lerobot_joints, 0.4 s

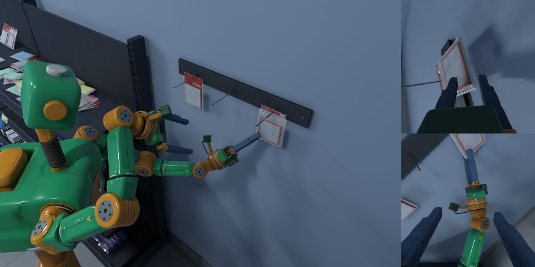R joints 120 13 -58 88 -101 94 88, 412 42 1323, 68 42 -60, 7 -86 -51, 80. L joints 55 -4 -18 44 -140 -32 13, 644 115 1252, 80 3 59, 41 70 -59, 32. Torso joints 857. Camera 404 -628 1873, 6 78 -63, 100 -7 0
{"right_j1.pos": 120.5, "right_j2.pos": 12.7, "right_j3.pos": -57.6, "right_j4.pos": 88.5, "right_j5.pos": -100.9, "right_j6.pos": 93.6, "right_j7.pos": 88.0, "right_grip.pos": 100, "left_j1.pos": 55.4, "left_j2.pos": -4.2, "left_j3.pos": -17.9, "left_j4.pos": 44.2, "left_j5.pos": -140.4, "left_j6.pos": -32.3, "left_j7.pos": 12.6, "left_grip.pos": 40, "t1.pos": 857.3}

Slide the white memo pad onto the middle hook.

{"right_j1.pos": 120.5, "right_j2.pos": 12.7, "right_j3.pos": -57.6, "right_j4.pos": 88.4, "right_j5.pos": -100.9, "right_j6.pos": 93.6, "right_j7.pos": 88.0, "right_grip.pos": 100, "left_j1.pos": 57.6, "left_j2.pos": -3.5, "left_j3.pos": -24.2, "left_j4.pos": 41.7, "left_j5.pos": -143.2, "left_j6.pos": -36.6, "left_j7.pos": 16.3, "left_grip.pos": 22, "t1.pos": 857.3}
